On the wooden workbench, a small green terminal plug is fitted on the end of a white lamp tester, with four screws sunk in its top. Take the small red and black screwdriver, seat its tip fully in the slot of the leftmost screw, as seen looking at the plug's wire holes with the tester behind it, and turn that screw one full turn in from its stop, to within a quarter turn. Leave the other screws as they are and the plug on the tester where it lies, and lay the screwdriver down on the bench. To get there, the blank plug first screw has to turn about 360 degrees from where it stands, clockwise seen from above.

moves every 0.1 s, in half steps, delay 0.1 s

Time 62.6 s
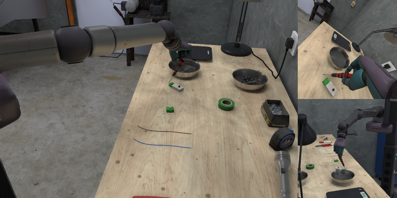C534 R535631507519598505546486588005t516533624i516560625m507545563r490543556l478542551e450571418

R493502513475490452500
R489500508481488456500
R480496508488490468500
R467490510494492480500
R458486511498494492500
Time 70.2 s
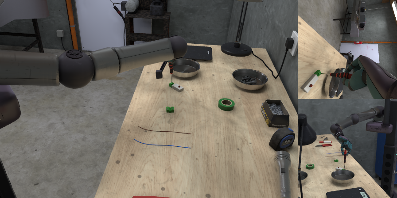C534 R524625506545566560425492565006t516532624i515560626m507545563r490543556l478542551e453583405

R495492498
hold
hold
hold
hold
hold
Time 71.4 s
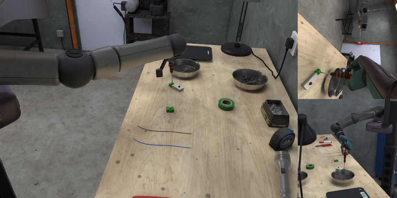C534 R524624505547566559424497565006t516532624i516560626m507545563r490543556l478542551e454582404

R496498500499500498500
hold
hold
hold
hold
hold
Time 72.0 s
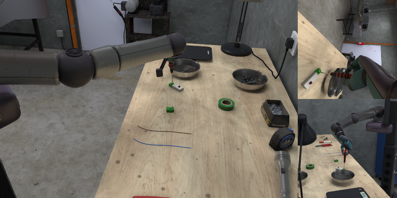C534 R524624506548566559424498564006t516532624i516560626m507545563r490543556l478542551e454582404

R496500500
hold
R496502500
R496502500
R496502500
R497502499
R497502499
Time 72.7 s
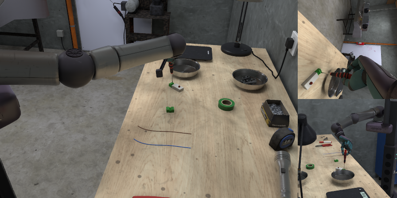C534 R524625506548566559424498564006t516532624i516560626m507545563r490543556l478542551e454582404

R497502499
R496502500
R496502500
R497502499
R497502499
R497498499
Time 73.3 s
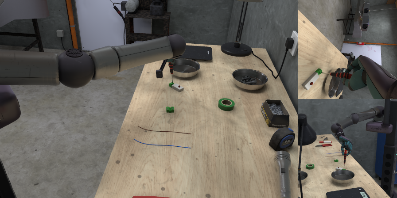C534 R524626506548565559424498564006t515532624i515560626m507545563r490543556l478542551e454583405

hold
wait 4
R495498498
R495496498
hold
R495498498
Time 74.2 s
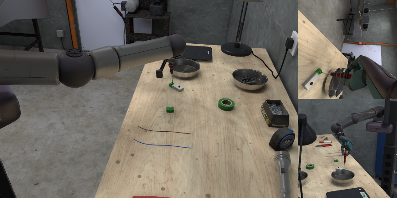C534 R524626506548566559424498564006t515532624i515560626m507545563r490543556l478542551e454583405

hold
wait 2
Rt500511497
R495498498
hold
hold
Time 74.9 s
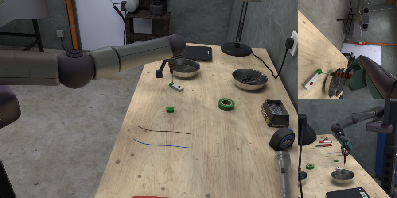C534 R524626506548566559424498564006t515532624i516560626m507545563r490543556l478542551e454583404

hold
R496500500t500514496i502487495
R496502500t501520494i503480493
R496506502t501521493i503480492
R498508501t502521493i504480492
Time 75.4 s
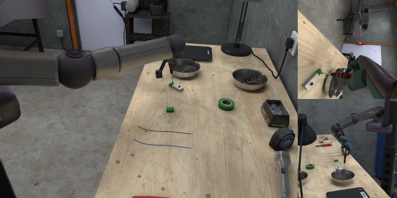C534 R524626506548566559424498564005t515532624i516560625m507545563r490543556l478542551e454583404

R498512501i504479492
hold
hold
R500508500499508503500
R502506504498516505500
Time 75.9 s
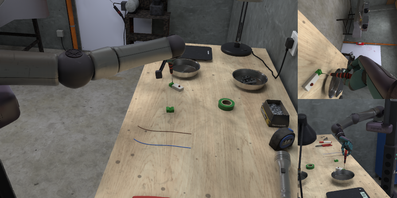C534 R524626506548565559423498564005t513533624i517560626m507545563r490543556l478542551e454583405

R505504506494524510500t505521493
R511504512492530515500
R517504516488532520500
R519504519486534521500
R521506518484536522500
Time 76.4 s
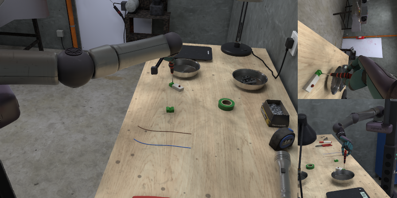C534 R525626507550570550433494574005t514533624i517560626m507545563r490543556l478542551e454581405

R520508517485538519500
R518508513487538518500
R515510510490540516500
R515510508492540515500t506521493
R514510506492542515500
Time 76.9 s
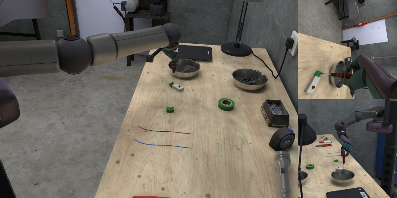C534 R529625510550580532454493588004t513533624i517560626m507545563r490543556l478542551e452577414

R511510503493542513500
R507508501496542509500
R504508498497538504500
R500510496499532503500t507521493
R496510497498522501500
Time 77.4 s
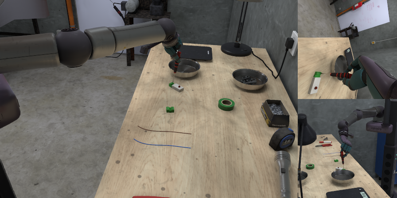C534 R532626511551585516480494598005t514533624i517560626m507545563r490543556l478542551e451572415

hold
hold
hold
hold
hold
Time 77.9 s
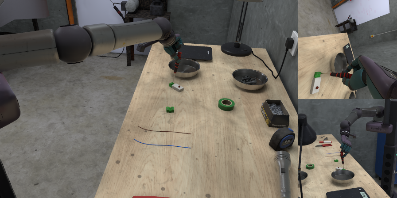C534 R532625511552585511489494599005t515533624i517560626m507545563r490543556l478542551e452570413

hold
R495508496500508500500
R495508496500518500500
R495508496500528500500
R494508497500536500500t507521493i502480492
R494508497500542500500
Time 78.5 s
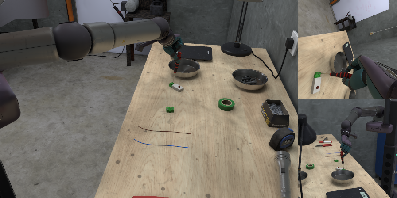C534 R533625510553585507496494600005t515533624i517560626m507545563r490543556l478542551e452567413

R494508497500546500500
R494506497500546500500
R495506498500546500500
R494506497500546500500
R494508497502548499500
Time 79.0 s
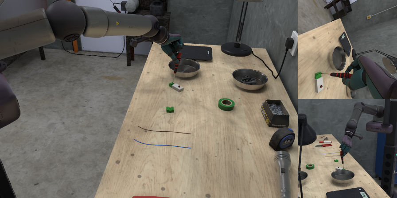C534 R532625509553585493524494597005t515533624i516560626m507545563r490543556l478542551e448555419

R492508497500548496500
R491508500499548494500
R488508504496546493500
R487508505495546491500
R488508506495546491500
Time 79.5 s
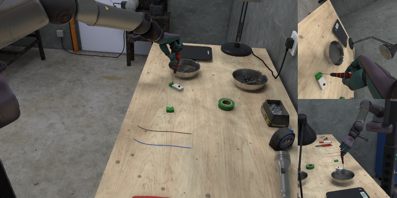C534 R531625509550584477552493585005t515533624i516560626m507545563r490543556l478542551e440550433

R488508506495546491500
R489508506495542494500
R490510503495536496500
hold
hold
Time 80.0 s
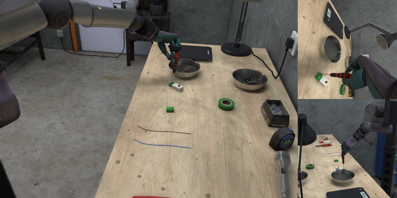C534 R530625510545580461573492568005t515533624i516560626m507545563r490543556l478542551e433559444

R494508497500506500500
hold
hold
hold
R498496496t508520493i503482493
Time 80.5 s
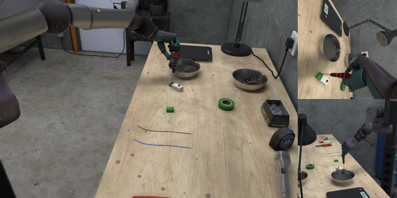C534 R529625510543580458577492563005t515533624i515560626m507545563r490543556l478542551e432563446

R498494496t508517494i503484494
R497484495t507516495i502486495
R497474490t506514496i502487496
R494464476t504513496
R490458455502504499500t499512496i502488496
